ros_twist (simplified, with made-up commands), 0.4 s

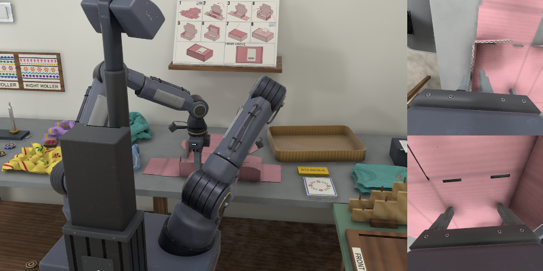R 510 -170 17, -3 38 -93, -100 -8 0, 100. L 421 -90 63, 6 1 -100, 100 8 6, 19. Base. Camera -1016 -443 801, 90 21 -39, 22 -98 -1

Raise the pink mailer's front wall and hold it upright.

right_twist: {linear: {x: 0.000, y: 0.000, z: 0.000}, angular: {x: 0.00, y: 0.00, z: 0.00}}
right_gripper: {position: 0.100}
left_twist: {linear: {x: -0.001, y: 0.001, z: -0.096}, angular: {x: -0.01, y: 0.09, z: 0.00}}
left_gripper: {position: 0.000}
cmd_vel: {linear: {x: 0.000, y: 0.000}, angular: {z: 0.000}}
